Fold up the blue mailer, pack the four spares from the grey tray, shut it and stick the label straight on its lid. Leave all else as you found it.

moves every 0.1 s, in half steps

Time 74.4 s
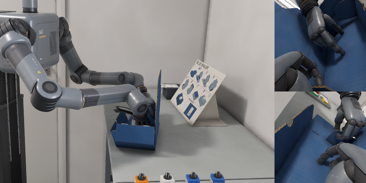C516 R510644588500600500529500596058t517495623i528595625m506544574r487540565e427583527 L521638625530594487468523592000t513470608i524456605m506455563r486457556e427602700

R497462492t500502501i500502500m500500501r500500501
R499416496496502501500m500500501
R498388497497502500500t500499500i500501500r500500501
R491384492500508500500 Lt510488495i499516483
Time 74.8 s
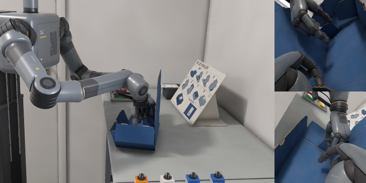C516 R509625587500600498531502595058t517496624i528597625m506544575r487540566e427578522 L521638625530595487468522592000t513470608i524456605m506455563r486457556e426603700

R488388484503518498500
R476410468508534497500
R463434453509550496500
R457456445511558494500 Lt511488495i499516482
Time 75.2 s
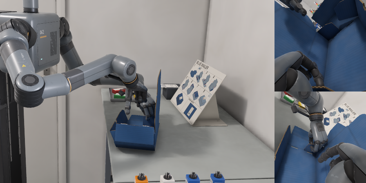C516 R504607580503600501553498585058t517496624i528597625m506544575r487540566e418574511 L521638625530595487468522592000t513470608i524456605m506455563r486457556e426602700

R458474444511558494500
R461486444510558497500 Li499516481
R464492445510558497500
R466500443510558497500
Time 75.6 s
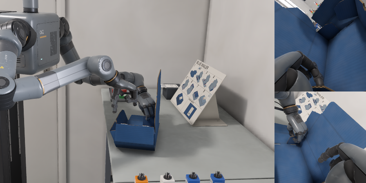C516 R494603567509599507587488549058t517496624i528597625m506544575r487540566e397575504 L521638624530595487468522592000t513470608i524456605m506455563r486457556e427602700

R470506443510560500500
R473512440510560503500
R475518439508558504500
R476524438508558504500
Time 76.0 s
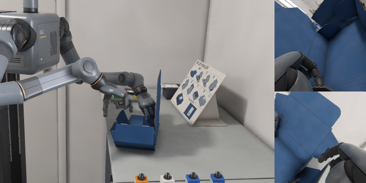C516 R488605554512599509599487505058t517496624i528597625m506544575r487540566e381580505 L521638624530595487468522592000t513470608i524456605m506455563r486457556e427602700

R478532439510558503500
R482558451508552497500
R485588466506542491500e441546551
R490606487502528486500e446546558
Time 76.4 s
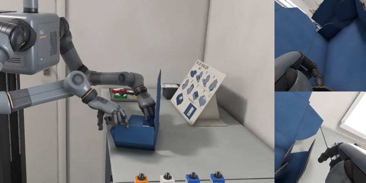C516 R484619544521597510594483469058t517496624i528597625m506544575r487540566e368588513 L521638624530595487468522592000t513470608i524456605m506455563r486457556e427602700

R497608502498514484500
R500592510498506487500
R499570508497504490500
R499540506
